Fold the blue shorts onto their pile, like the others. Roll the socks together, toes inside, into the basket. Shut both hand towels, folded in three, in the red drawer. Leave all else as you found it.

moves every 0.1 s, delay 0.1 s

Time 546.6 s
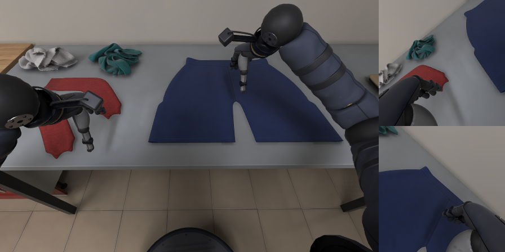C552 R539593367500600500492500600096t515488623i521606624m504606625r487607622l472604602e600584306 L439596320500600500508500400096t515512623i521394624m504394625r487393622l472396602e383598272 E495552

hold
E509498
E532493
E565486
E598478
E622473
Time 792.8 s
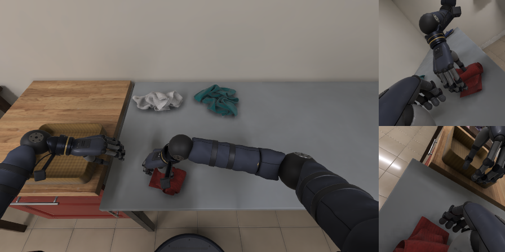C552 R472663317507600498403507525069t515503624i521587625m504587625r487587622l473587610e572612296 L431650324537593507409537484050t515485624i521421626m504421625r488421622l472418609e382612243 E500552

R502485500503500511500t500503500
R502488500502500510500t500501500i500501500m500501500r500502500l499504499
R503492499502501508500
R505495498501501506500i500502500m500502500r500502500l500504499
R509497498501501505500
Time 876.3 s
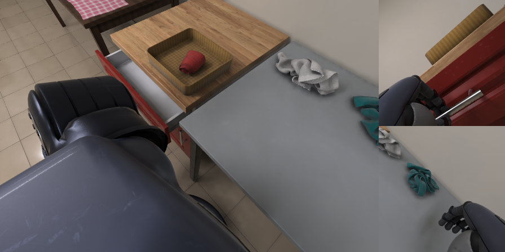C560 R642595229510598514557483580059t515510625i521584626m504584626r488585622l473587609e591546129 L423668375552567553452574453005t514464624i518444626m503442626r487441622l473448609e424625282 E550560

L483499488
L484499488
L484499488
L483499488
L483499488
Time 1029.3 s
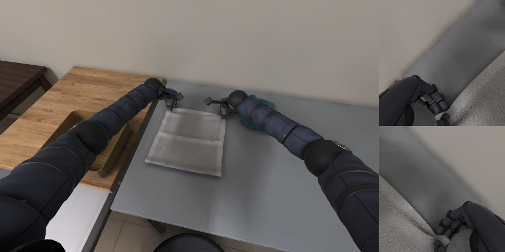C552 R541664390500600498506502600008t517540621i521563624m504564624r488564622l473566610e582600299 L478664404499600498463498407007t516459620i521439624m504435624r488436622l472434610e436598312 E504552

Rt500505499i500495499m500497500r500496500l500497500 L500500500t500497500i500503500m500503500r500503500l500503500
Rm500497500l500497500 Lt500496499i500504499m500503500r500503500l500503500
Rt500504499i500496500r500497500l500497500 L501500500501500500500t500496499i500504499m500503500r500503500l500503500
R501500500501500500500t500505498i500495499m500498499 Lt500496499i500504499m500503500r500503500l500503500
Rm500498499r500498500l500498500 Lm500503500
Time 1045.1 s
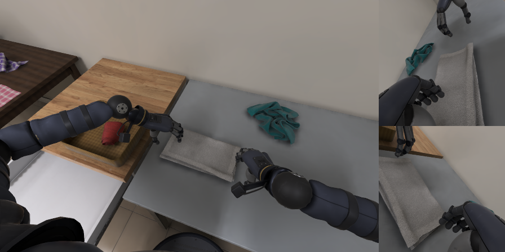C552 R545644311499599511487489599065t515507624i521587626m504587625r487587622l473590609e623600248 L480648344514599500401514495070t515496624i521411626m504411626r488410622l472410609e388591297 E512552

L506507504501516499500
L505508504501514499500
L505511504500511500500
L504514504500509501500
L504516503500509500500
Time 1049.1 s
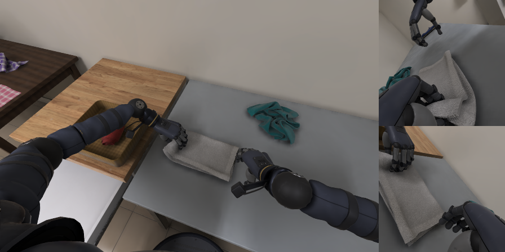C552 R545644311499599511487489599065t515507624i521587626m504587625r487587622l473590609e623600248 L487663347526596491410528534008t516459621i521437625m504436624r487438622l472436609e406605304 E512552

Lt501490497i500510497m500505499
Lt501489496
Ll500501500
Lt501489496i499510497r500502500
Lm501505498
Li500511497l500501500
Lt501488496
hold
hold
Li499512496m500506498r500502500l500501500
hold
hold
Lt501488495
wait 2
L500498500
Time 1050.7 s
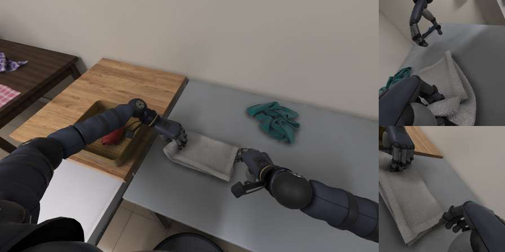C552 R545644311499599510487489599065t515507624i521587626m504587625r487587622l473590609e623600248 L487663347526596491410528534007t517459622i521437625m504437625r487441622l472441609e406605304 E512552

L500495500e496494502
L500490500
L500486500
L500485499
L500485499
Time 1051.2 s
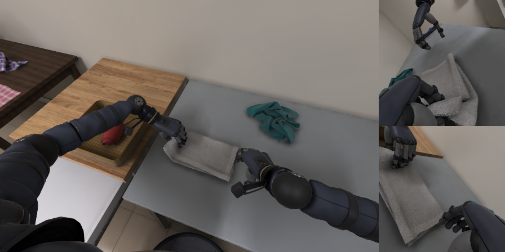C552 R545643311499599510487489599065t515507624i521587626m504587625r487587622l473590609e623599248 L487657347526596491410528534006t517459622i521437625m504437625r487442622l472441609e404601305 E512552

L501485500
L503485499
L504486499
L504486499
L504486498
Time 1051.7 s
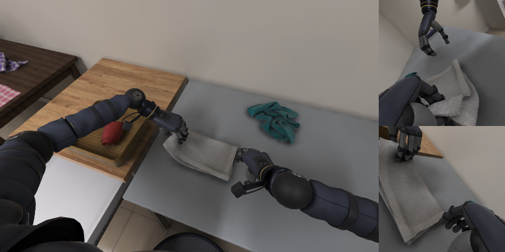C552 R545643311499599510487489599065t515507624i521587626m504587625r487587622l473590609e623599248 L488649346526596491410528534006t517459622i521437625m504437625r487442622l472441609e402599305 E512552

L505486498
L504489499
L503492499
hold
hold
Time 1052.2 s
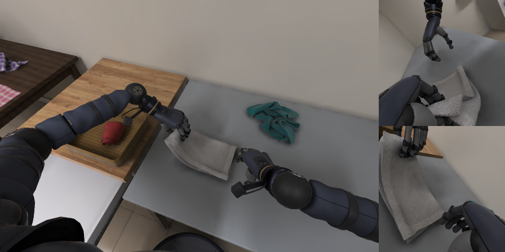C552 R545643311499599510487489599065t515507624i521587626m504587625r487587622l473590609e623599248 L490644345526596491410528534006t517459622i521437625m504437625r487442622l472441609e402598306 E512552

hold
hold
R505499499 L503493498
R510498499501500500500t500501500i500499500m500499500r500499500l500499500 L506485497
R514496498503501500500t500505500 L507477496500499501500
R518496498503501501500t500502500i500498500m500498500r500498500l500498500 L507472495
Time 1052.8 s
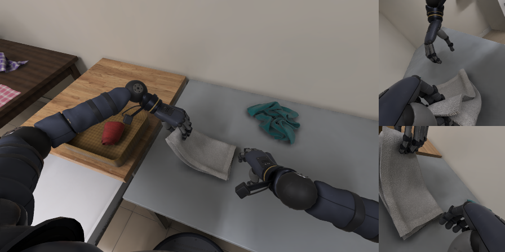C552 R548643310499599512488488598063t515508624i521586626m504586625r487586622l473588609e625597245 L492639344526596491410527533006t517459622i521437625m504437625r487442622l472441609e402596307 E512552

R521496499503501501500t500505500 L506467495500499500500e495485505
R523496500503501500500t499500500m500498500r500498500l500498500 L504465495500498500500
R523497500504501500500t500503500 L502464496t501487495
R523497500504501501500t500499500i500498500m500498500r500498500l500499500 L501465496500499501500
R523497501503501501500t500504500i500499500l500499500 L499464497500497501500
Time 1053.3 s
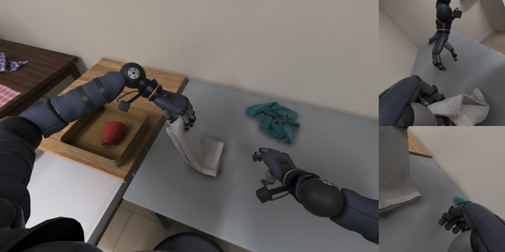C552 R559641310498598518489482598058t515512624i521585626m504584626r487584622l473586609e631590236 L494622342525596492409527531006t517459622i521437625m504437625r487442622l472441609e399590309 E512552

R523498501503502500500t500501500i500498500m500498500r500498500l500498500 L496464498500495501500
R522499502504502500500t500503500i500499500l500499500 L492463499500495501500
R522499502504501500500t500507499i500496499m500497499r500498500l500499500 L489461500500495500500
R522499502504501500500t500501500i500500499m500499500l500499500 L485461500500494500500t501487495e487480497
R521500503503501501500t500505500i500497500m500497500r500498500l500498500 L482463501500494501500e485479495
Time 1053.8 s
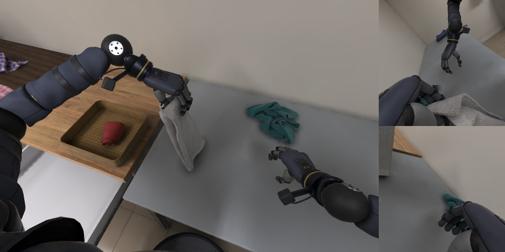C552 R573640312498597526492474596048t515517624i521581625m504580625r487581622l473584609e635579224 L489599342524597495406525521006t516459622i521437625m504437625r487442622l472441609e393579309 E512552

R521500504503501501500t500497500i500499500m500499500 L480465502500494501500
R521500504504501500500t500499500i500500501r500498500l500498500 L479468503500494501500
R521500504504501500500t500497500i500499500m500499500 L478474502500494501500
R521500504505500500500t500499500i500499500m500501500r500498500l500498500 L477479502500494501500
R521501505505500501500t500505500i500497500m500499500 L476484501500492501500r500501499
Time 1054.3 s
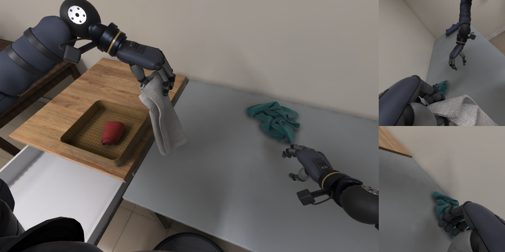C552 R585640314498594533493467594049t515515624i521580625m504579625r487579622l473581609e637572219 L477583343523597498403523510006t515459622i521438625m504437625r487442622l472441609e386571304 E512552

R521502505505499501500t500502500i500497500m500497500r500498500l500498500 L475488501500490500500
R520504506505499500500t500504500m500498500 L472490502500490500500l500501500
R520504507506499500500t500501500i500497500m500497500r500498500l500498500 L470491501499490501500
R520505508506499501500t500503500m500499500 L467492501500489501500
R521506508505499501500t500508499i500496499m500498500r500497500l500498500 L465493501500489500500m500506498
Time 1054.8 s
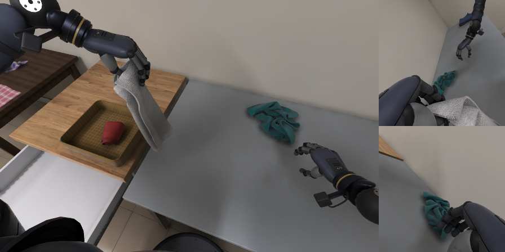C552 R596642318496591542492458590041t515519624i521575625m504576625r487577622l473578609e637570216 L461577344522598502403522491006t515459622i521438625m504437625r487442622l472441609e376565292 E512552

R520506508505499500500t500501500i500499500m500499500 L464492501500489500500
R520507509506499500500t500505500i500496500m500498500r500497500l500498500 L462492501500489500500i499512496
R520508510506499501500t500499500i500500501m499500500e499507502 L461494501500489501500
R519508510505499501500t500505500i500498500m500499500l500498500 L460495501500489501500r500502500
R517508510505498500500t500497500m500498500r500499500 L460495501500489500500
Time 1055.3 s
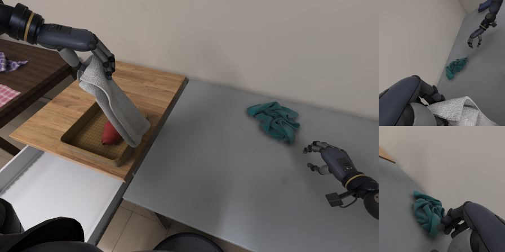C552 R607645323494586550490450586034t515524624i521573626m504574625r487573622l473576609e636572216 L442574345521598506406522473006t514459622i521438625m504437625r487442622l472442609e368559278 E512552

R516508509504499500500t500498500m500497500r500499500l500498500 L460496500499489500500
R513506507503499500500l500499500 L461497499499489501500
R509504505503499500500 L462498498500489501500e495488471
R505502503 L463498498500489501500
L464498497500489500500
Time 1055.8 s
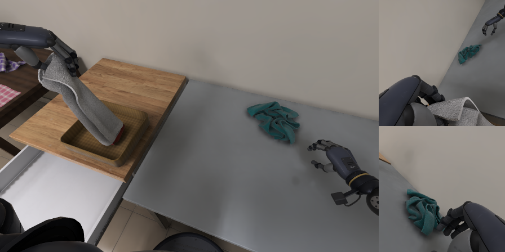C552 R613649327493583555489444582034t515523624i521571625m504572625r487572622l472574609e635578217 L418572344518598510415521451006t513459622i521439625m504437625r487443622l472442609e364550258 E512552

L463501496500489500500
L463502494500489500500
L462502492500489500500
L460503491500490501500t504486494i500512496
L459505490500490501500
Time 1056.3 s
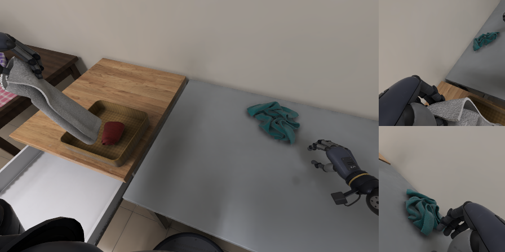C552 R613649327493583555489444582034t515523624i521571625m504572625r487572622l472574609e635578217 L397573341515598514427521435006t513459622i521439625m504437625r487443622l472442609e364544244 E512552

L460506489500489500500
L461507488500489500500
L462508488500489500500
L463509489500489500500
L465510489500489501500
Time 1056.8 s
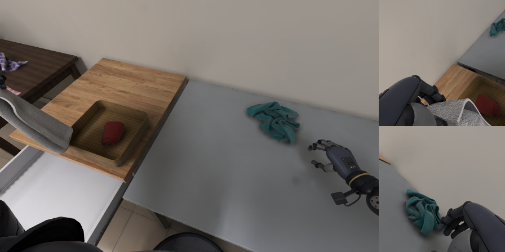C552 R613649327493583555489444582034t515523624i521571625m504572625r487572622l472574609e635578217 L377577336513598517441521422006t512460622i521439625m504437625r487443622l472442609e366542234 E512552

L469511490500489501500
L472511491500489500500
L476511492500489500500
L480513494500490501500
L484517496500492501500
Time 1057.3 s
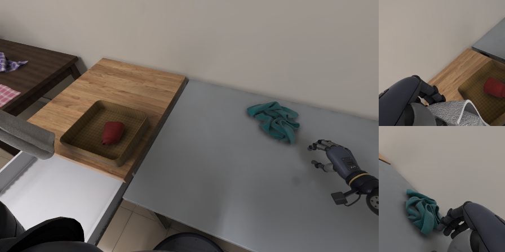C552 R613649327493583555489444582034t515523624i521571625m504572625r487572622l472574609e635578217 L361584331509598519458521412006t512460622i522440625m504437625r487443622l472442609e368542227 E512552

L486521497500494500500
L487528498500495500500
L489534498500495500500e499504501
L491535498500495500500
L494533498500495500500
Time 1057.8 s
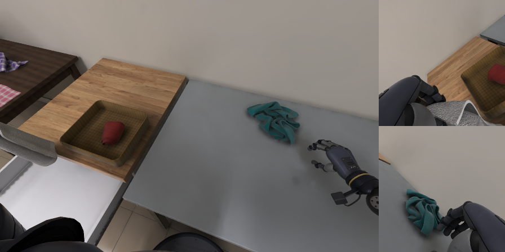C552 R614649327493583555489444582034t515523624i521571625m504572625r487572622l472574609e635578217 L353601329507598520469521407006t511460622i522440625m504437625r487443622l472442609e367545226 E512552

L497527499
L498520500500498501500
L499511500
hold
hold
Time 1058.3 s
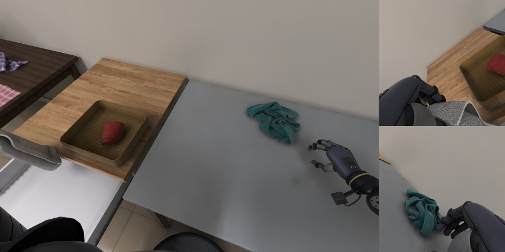C552 R614649327493583555489444582034t515523624i521571625m504572625r487572622l472574609e635578217 L352610329506598520472521406006t511460622i522440625m504437625r487443622l472442609e367547226 E512552

hold
hold
E512499
E539498
E572496
E600495
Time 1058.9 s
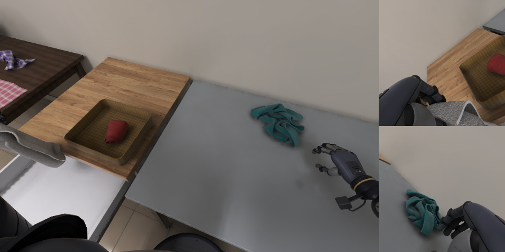C552 R622649317498583556496444583034t515523624i521571625m504572625r487572622l472574609e633578205 L362610342507598519464521409006t511460622i522440625m504437625r487443622l472442609e367547238 E517552

E613494
E606494
E581496
hold
hold
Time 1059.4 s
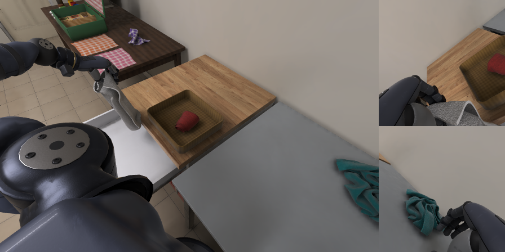C550 R648649243526583549539444573034t515523624i521571625m504572625r487572622l472574609e601579141 L436610396516598513423521440006t511460622i522440625m504437625r487443622l472442609e388548305 E548550

hold
hold
hold
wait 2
L501503500
L503507501
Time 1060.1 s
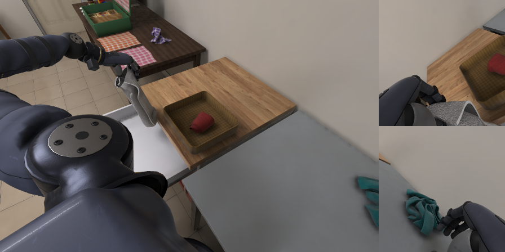C550 R648649237529583548542444572034t515523624i521571625m504572625r487572622l472574609e597579136 L443611399517598512420521443006t511460622i522440625m504437625r487443622l472442609e392548310 E550550

L504511501
L504514500
L504515501
L505517501500501500500
L505518501
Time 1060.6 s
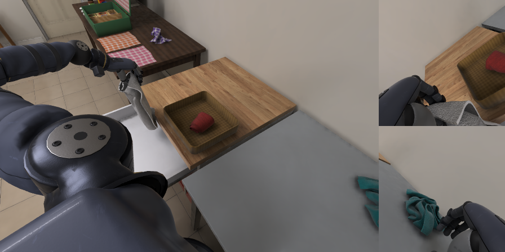C550 R648649237529583548542444572034t515523624i521571625m504572625r487572622l472574609e597579136 L446618400517598512420521444006t511460622i522440625m504437625r487443622l472442609e393551312 E550550

L504518501
L503518501
L503518501500500500500
L503518501
L503518502e502513506
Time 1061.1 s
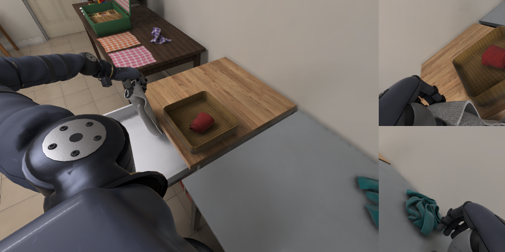C550 R648649237529583548542444572034t515523624i521571625m504572625r487572622l472574609e597579136 L448628400517598512420521444006t511460622i522440625m504437625r487443622l472442609e394556316 E550550

L503518502
L502518501
L501518500
L500517500
L497516499501500499500
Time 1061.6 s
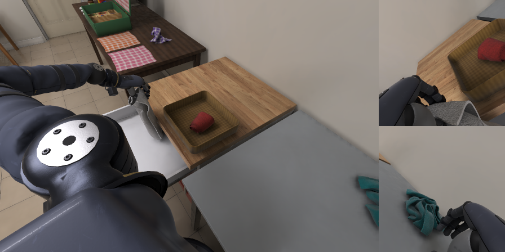C550 R648649237529583548542444572034t515523624i521571625m504572625r487572622l472574609e597578136 L449638401517598512419521444006t511460622i522440625m504437625r487443622l472442609e395561318 E550550

L494516496
L491516494501500498500e497520490
L489515493e497522489
L489514493e497518488
L489515493501500499500e498518489
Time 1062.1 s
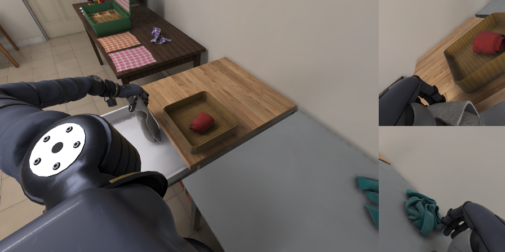C550 R648649237529583548542444572034t515523624i521571625m504572625r487572622l472574609e597579136 L445647398519597513420523445006t511460622i522440625m504437625r487443622l472442609e394571314 E550550

L490514493e498516488
L490513493500499500500e499515490
L489513493e499516488
L488513493500499500500
L488513493
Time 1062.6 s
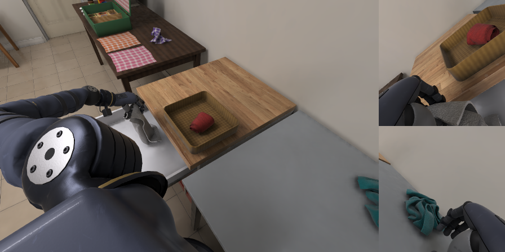C550 R648649237528583548542444572034t515523624i521571625m504572625r487572622l472574609e597579136 L439655395520597514421524444006t511460622i522440625m504437625r487443622l472442609e393580308 E550550

L488512493500499500500e501514491
L488512493e502517488
L488513492500499500500
L488513492
L488512493500499500500
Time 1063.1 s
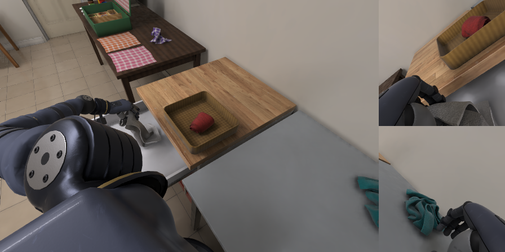C550 R648649237529583548542444572034t515523624i521571625m504572625r487572622l472574609e597579136 L432663391520597514421524443006t511460622i522440625m504437625r487443622l472442609e394588302 E550550

L489512493
L488513493500499500500
L488513493
L489513493499499501500
L488513493
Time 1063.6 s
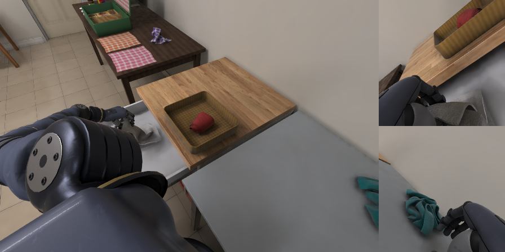C550 R648649237529583548542444572034t515523624i521571625m504572625r487572622l472574609e597579136 L426670387520597514422524442006t511460622i522440625m504437625r487443622l472442609e395592299 E550550

L489512493
L489512492
L488513492
L488513493500500501500
L488513494
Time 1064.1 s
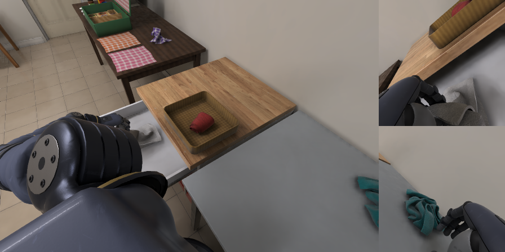C550 R648649237529583548542444572034t515523624i521571625m504572625r487572622l472574609e597579137 L419677383519597514422523442006t511460622i522440625m504437625r487443622l472442609e397597297 E550550

L489513493499499501500
L489513493e505511497
L489513493
L489514493
L490514493499500501500
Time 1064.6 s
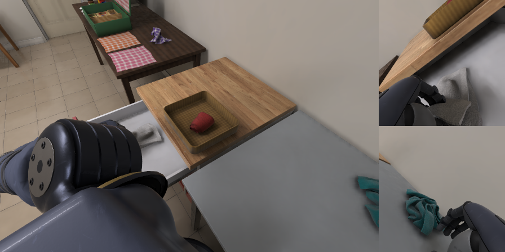C550 R648649237529583548542444572034t515523624i521571625m504572625r487572622l472574609e597579136 L413684379518598513422522441006t511460622i522440625m504437625r487443622l472442609e400602296 E550550

L490514494
L490514495
L490515495499499501500e510512503
L491515494499499502500e510512503
L491515494499500502500e510511505
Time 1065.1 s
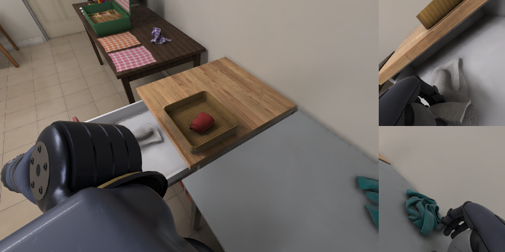C550 R648649237529583548542444572034t515523624i521571625m504572625r487572622l472574609e597579136 L407692376516598512422520440006t511460622i522440625m504437625r487443622l472442609e405608298 E550550

L492514495e511510508
L493513496499500501500e510508509
L495510497
L496507498
L498504499
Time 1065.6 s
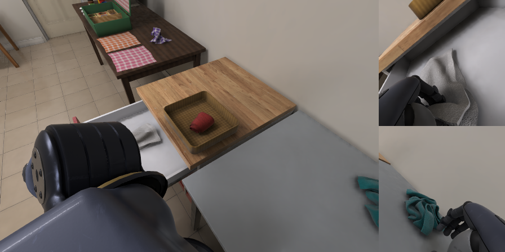C550 R648649237528583548542444572034t515523624i521571625m504572625r487572622l472574609e597579136 L404699373514598511422518440006t511460622i522440625m504438625r487443622l472442609e410611303 E550550

hold
hold
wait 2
L499501500
hold
L499501500
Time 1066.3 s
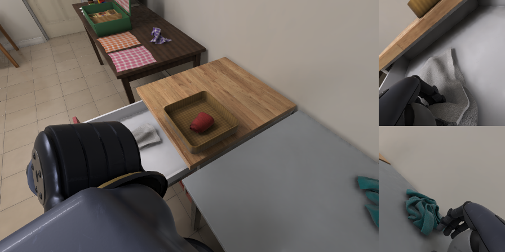C550 R648649237528583548542444572034t515523624i521571625m504572625r487572622l472574609e597579136 L403700373514598511422518440006t511460622i522440625m504438625r487443622l472442609e410612303 E550550

hold
hold
hold
L499501499t505487495i499509497r501500499
L498502499t505497499i499504499m500502499r501497500l500496500
L498502498t504510502i499495500m500496500r500491500l500492500
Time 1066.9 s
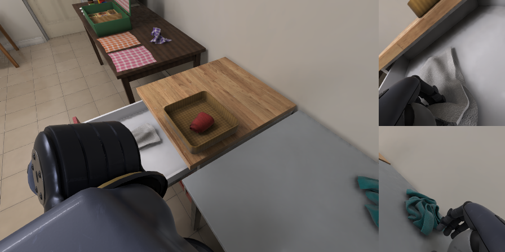C550 R648649237528583548542444572034t515523624i521571625m504572625r487572622l472574609e597579137 L403700373514598511422518440007t512461622i521440625m504438625r488441622l472441609e410612304 E550550

L498501498499500501500t503511502i500495500m500497500r500493500
L497501498t503517501i500488500m500491500r500491500l500491500
L498500499499500501500t501508501i500493501m500495501r500496500l500495500
L499499499t500509500i500488500m500489500r500491500l500490500
L499499499t500503500m500493501r500495500l500494500
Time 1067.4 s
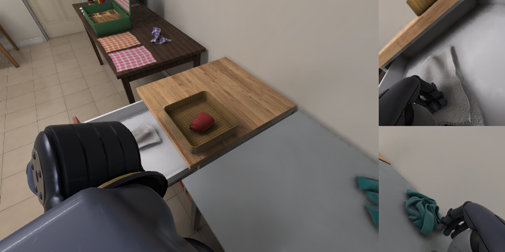C550 R648649237529583548542444572034t515523624i521571625m504572625r487572622l472574609e597579136 L402700372513599509422516440034t515477624i521428626m504428625r487430622l472428609e410611303 E550550

L498500499500500501500t500506500i500491500m500489500r500492500l500492500
L497500499i500498500m500496500r500496500
L497499498499500501500t500507500i500498500m500497500r500494500l500494500
L498499498i500499500m500499500r500495500l501495500
L498500498499500501500t500506500i500496500m500497500r500494500l501495500
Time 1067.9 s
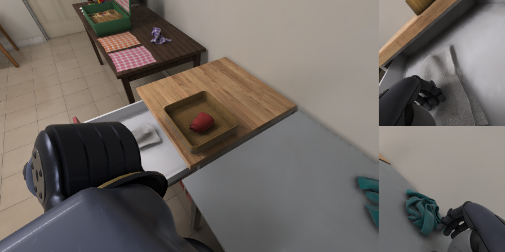C550 R648649237529583548542444572034t515523624i521571625m504572625r487572622l472574609e597579136 L400700371511599508421514440051t515486624i521420625m504420625r487420622l472418610e409611302 E550550

L498500499
L498499499t500506500i500494500m500495500r500495500l500495500
L498499498500500501500t500503500i500497500m500497500l500497500
L498499498499500501500t500506500i500494500m500494500r500494500l500498500
L498499498t500503500i500497500m500497500r500497500l500498499
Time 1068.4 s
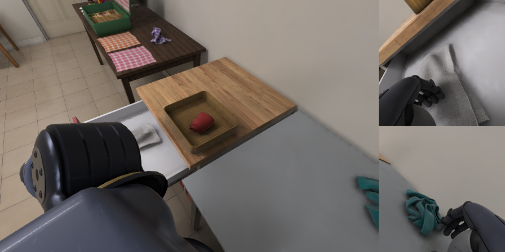C550 R648649237529583548542444572034t515523624i521571625m504572625r487572622l472574609e597579136 L399700370510599507421512440064t515493624i521414625m504414625r487413622l473412609e408610301 E550550

L499499499t500506500i500494500m500494500r500494500l500494498
L499500499500500501500
L499500499
L499499499
L499496500
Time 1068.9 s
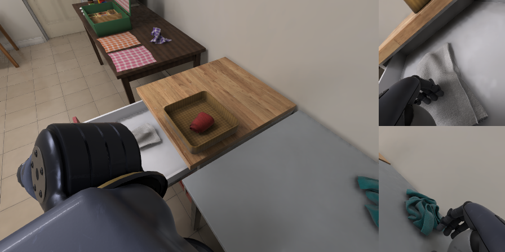C550 R648649237529583548542444572034t515523624i521571625m504572625r487572622l472574609e597579136 L398699369509599507421511440075t515498624i521408625m504408625r487407622l472406607e407610300 E550550

L500491500e496499492
L500485500
L500480500
L500479500
L501479500i500501500m500501500r500501500l500501500
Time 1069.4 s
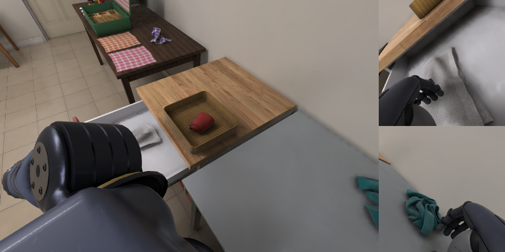C550 R648649237529583548542444572034t515523624i521571625m504572625r487572622l472574609e597579137 L398691369509599507421511440075t515498624i521408625m504408625r487407622l472406607e403607294 E550550

L502479500500500499500
L503479500500501499500t500499500l500501500
L505480500l500502501
L507480500500501499500i500501500r500501500l500501501
L508480500501501499500t500495500i500503500m500502500
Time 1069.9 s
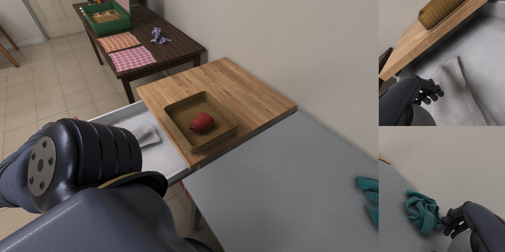C550 R648649237529583548542444572034t515523624i521571625m504572625r487572622l472574609e597579136 L401679369510599507420512441074t515498624i521409625m504409625r487408622l472408608e398601288 E550550

L510480500501501499500t500499500i500501500m500501500r500502500e492488492
L511481500t500495500i500503500m500502500
L512482501500501499500t500501500i500501500m500501500
L510486501t500501500i500499500
L507490500i500499500
